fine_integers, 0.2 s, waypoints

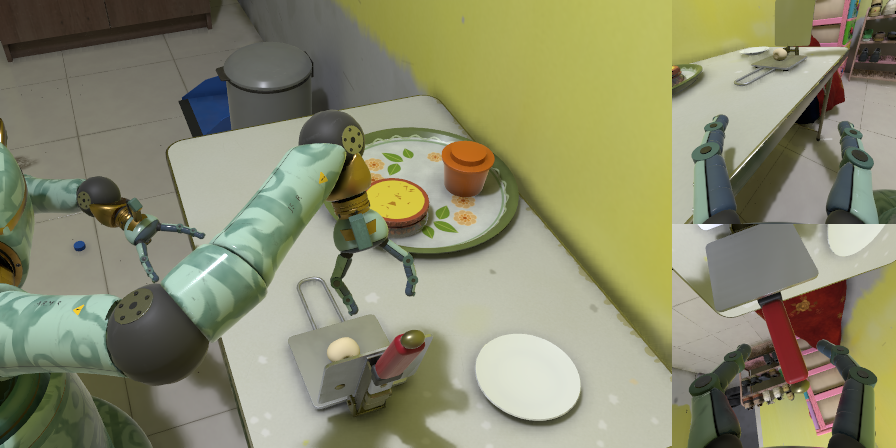R 531 -301 237, 13 -53 -84, 96 -15 24, 52, tips 0 -32 96, 0 31 97. L 355 48 36, 54 -82 -19, -84 -52 -16, 83, tips 0 50 96, 0 -49 97. Camera 304 -750 795, 27 69 -67, 93 -36 1
53113,-30132,23671,20345,16240,-3242,5216,0,-3186,9628,0,3121,9658,35468,4848,3629,17591,-11424,15794,8320,0,4966,9636,0,-4936,9670

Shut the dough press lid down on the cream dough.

53092,-32140,23188,20344,16245,-3241,5221,0,-3197,9627,0,3098,9658,35470,4854,3627,17594,-11428,15793,8320,0,4966,9636,0,-4936,9670
